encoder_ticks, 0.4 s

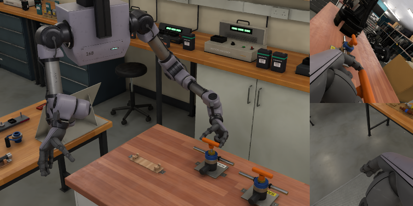R joints 12 6 115 -21 -106 128, 490 -385 1208, 69 5 -73, -42 -78 -45, 96, tips 15 -12 123, 26 105 124, 5 106 125, -16 106 122, -40 102 103. L joints -5 34 87 105 -35 6, 495 314 1072, 30 -91 -28, -93 -34 12, 58, tips 15 2 125, 25 -96 126, 5 -44 63, -12 -42 56, -28 -40 51. Torso joints 716. Base. Camera 1665 -688 2024, -77 46 -44, 52 85 -2
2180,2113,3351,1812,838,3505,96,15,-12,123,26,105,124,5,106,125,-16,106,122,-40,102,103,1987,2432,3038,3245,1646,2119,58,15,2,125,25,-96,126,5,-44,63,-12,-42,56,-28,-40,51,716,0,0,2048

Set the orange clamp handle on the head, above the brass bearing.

2180,2113,3351,1812,838,3505,96,15,-12,123,26,105,124,5,106,125,-16,106,122,-40,102,103,2002,2427,2987,3305,1629,2041,43,17,-19,126,23,-76,127,5,-44,62,-12,-42,56,-27,-40,51,716,0,0,2048
